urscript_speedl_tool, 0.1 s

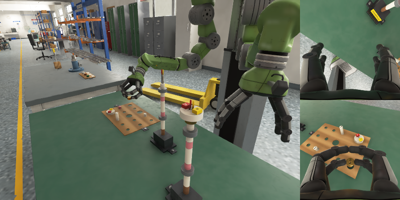R -133 343 820, -40 57 -72, -88 0 48, 0, tips 18 -9 130, 18 4 130, -18 17 130, -18 -17 131. L 241 248 367, -13 99 -7, -96 -11 28, 126, tips 18 74 147, 18 -74 147, -18 -74 147, -18 74 147. Base. Camera 404, -2 41 91, 100 4 0

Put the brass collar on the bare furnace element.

speedl(in_tool([0.026, 0.000, -0.017, 0.00, 0.00, 0.00]), a=5) # right
rq_move(255) # right
set_thumb([0.000, 0.000, 0.000]) # right
set_index([0.000, 0.000, 0.000]) # right
set_middle([0.000, 0.000, 0.000]) # right
set_ring([0.000, 0.000, 0.000]) # right
speedl(in_tool([0.000, 0.000, 0.000, 0.00, 0.00, 0.00]), a=5) # left
rq_move(0) # left
set_thumb([0.000, 0.000, 0.000]) # left
set_index([0.000, 0.000, 0.000]) # left
set_middle([0.000, 0.000, 0.000]) # left
set_ring([0.000, 0.000, 0.000]) # left
set_base([0.000, 0.000, 0.00])
